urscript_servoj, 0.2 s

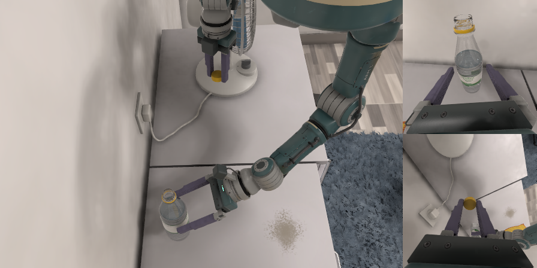R joints 85 -11 -96 72 -94 84 -154, 301 90 1120, 0 1 -100, -84 54 0, 30. L joints -2 4 35 73 67 -25 107, 402 390 972, 88 17 -44, 19 -98 0, 80. Torso joints 777. Camera 303 762 1813, 5 -58 -82, -100 0 -6
servoj([1.4768, -0.1961, -1.6677, 1.2508, -1.6378, 1.4606, -2.6899]) # right
rq_move(158) # right
servoj([-0.0268, 0.0647, 0.6054, 1.2705, 1.1781, -0.4362, 1.8761]) # left
rq_move(0) # left
set_torso([0.777])

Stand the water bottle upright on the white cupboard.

servoj([1.4767, -0.1967, -1.6673, 1.2487, -1.6368, 1.4612, -2.6916]) # right
rq_move(255) # right
servoj([0.0543, 0.1004, 0.5878, 1.1298, 1.2668, -0.4016, 1.7671]) # left
rq_move(89) # left
